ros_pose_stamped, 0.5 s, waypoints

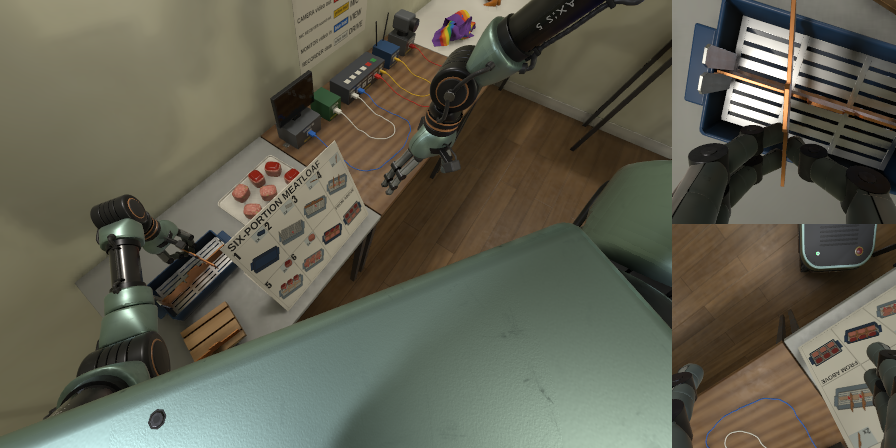R 402 -328 331, 0 0 -100, 0 100 0, 126, tips 0 -75 146, 12 74 147, -12 74 147. L 533 290 98, 1 -9 -100, -71 70 -7, 0, tips 0 8 144, 12 -6 146, -12 -6 146. Base. Camera 115 -23 818, 43 -16 -89, -35 -94 0
right_pose: {position: {x: 0.4015, y: -0.3278, z: 0.3314}, orientation: {x: 0.000, y: -1.000, z: -0.001, w: 0.001}}
right_gripper: {position: 0.1261}
right_thumb: {thumb_x: 0.0000, thumb_y: -0.0749, thumb_z: 0.1456}
right_index: {index_x: 0.0115, index_y: 0.0736, index_z: 0.1467}
right_middle: {middle_x: -0.0115, middle_y: 0.0736, middle_z: 0.1467}
left_pose: {position: {x: 0.5329, y: 0.2895, z: 0.0983}, orientation: {x: 0.383, y: -0.923, z: 0.043, w: 0.013}}
left_gripper: {position: 0.0000}
left_thumb: {thumb_x: 0.0000, thumb_y: 0.0081, thumb_z: 0.1442}
left_index: {index_x: 0.0115, index_y: -0.0057, index_z: 0.1463}
left_middle: {middle_x: -0.0115, middle_y: -0.0057, middle_z: 0.1458}
base: {forward: 0.0000, left: 0.0000, turn_left: 0.000}

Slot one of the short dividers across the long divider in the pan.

right_pose: {position: {x: 0.4003, y: -0.3275, z: 0.3320}, orientation: {x: 0.000, y: -1.000, z: 0.000, w: 0.001}}
left_pose: {position: {x: 0.5339, y: 0.2898, z: 0.0920}, orientation: {x: 0.380, y: -0.924, z: 0.043, w: 0.010}}
left_thumb: {thumb_x: 0.0000, thumb_y: -0.0160, thumb_z: 0.1295}
left_index: {index_x: 0.0115, index_y: 0.0152, index_z: 0.1353}
left_middle: {middle_x: -0.0115, middle_y: 0.0133, middle_z: 0.1358}
base: {forward: 0.0000, left: -0.0001, turn_left: 0.000}
